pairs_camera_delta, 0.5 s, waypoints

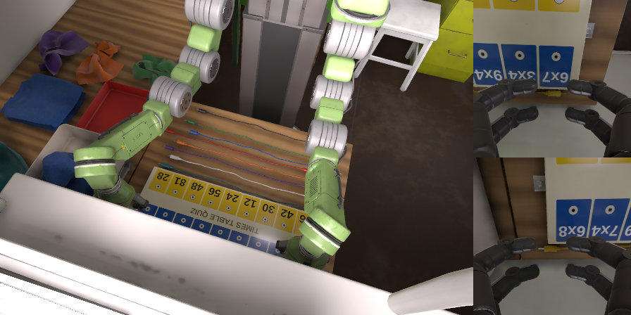R -307 148 873, -4 55 84, 96 26 -12, 31, tips 18 -24 131, 18 23 131, -18 23 131, -18 -23 131. L 157 277 815, -4 55 84, 96 26 -12, 31, tips 18 23 131, 18 -24 130, -18 -24 130, -18 24 130. Base. Camera 942, 2 -48 -88

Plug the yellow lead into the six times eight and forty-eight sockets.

R: position x=-26 y=+82 z=+10 rotation rx=-14.0 ry=-3.7 rz=+2.7 grip=+1 thumb thumb_x=+0 thumb_y=+0 thumb_z=+0 index index_x=+0 index_y=+1 index_z=+0 middle middle_x=+0 middle_y=+1 middle_z=+0 ring ring_x=+0 ring_y=-1 ring_z=+0 | L: position x=-18 y=+87 z=+1 rotation rx=-14.7 ry=-3.7 rz=+2.7 grip=-1 thumb thumb_x=+0 thumb_y=+0 thumb_z=+0 index index_x=+0 index_y=+0 index_z=+0 middle middle_x=+0 middle_y=+0 middle_z=+0 ring ring_x=+0 ring_y=+0 ring_z=+0
